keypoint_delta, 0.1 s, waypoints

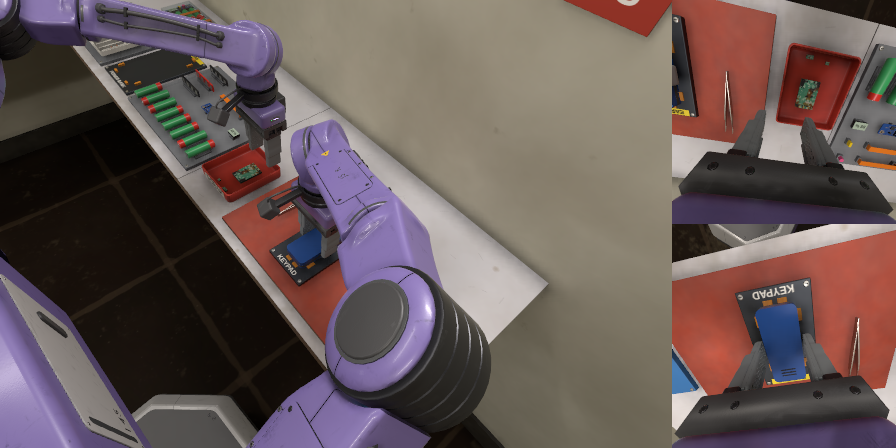R 3 587 407, 0 100 0, -64 0 77, 52. L -109 542 581, 0 100 0, -64 0 77, 50. Base. Camera 1406, 5 80 60, 100 -6 0

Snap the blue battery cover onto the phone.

R500499500505501494494501506 L499501500500500499501499500 B500500500
